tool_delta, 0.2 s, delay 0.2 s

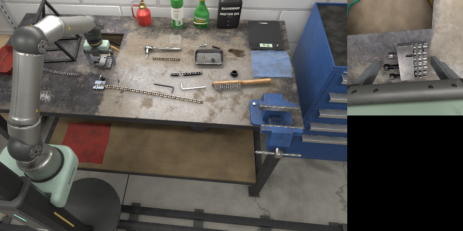R -395 958 997, 0 100 0, 100 0 -10, 110. Base. Camera 977, -4 82 57, 100 4 0

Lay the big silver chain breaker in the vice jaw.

R500500505500500500460
